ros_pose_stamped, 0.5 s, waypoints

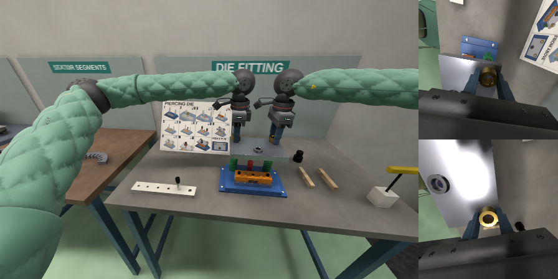R 678 -164 201, 1 0 -100, 99 11 1, 36. L 671 -14 201, 1 0 -100, 100 1 1, 36. Base. Camera 154 13 473, 86 14 -49, 16 -99 0
right_pose: {position: {x: 0.6779, y: -0.1641, z: 0.2012}, orientation: {x: 0.667, y: 0.745, z: 0.003, w: 0.003}}
right_gripper: {position: 0.0358}
left_pose: {position: {x: 0.6706, y: -0.0142, z: 0.2010}, orientation: {x: 0.703, y: 0.711, z: 0.004, w: 0.003}}
left_gripper: {position: 0.0358}
base: {forward: 0.0000, left: 0.0000, turn_left: 0.000}

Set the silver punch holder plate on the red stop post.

right_pose: {position: {x: 0.6771, y: -0.1652, z: 0.1854}, orientation: {x: 0.667, y: 0.745, z: 0.000, w: 0.000}}
right_gripper: {position: 0.0003}
left_pose: {position: {x: 0.6714, y: -0.0150, z: 0.1850}, orientation: {x: 0.704, y: 0.711, z: 0.000, w: 0.000}}
left_gripper: {position: 0.0258}
base: {forward: 0.0000, left: -0.0001, turn_left: 0.000}
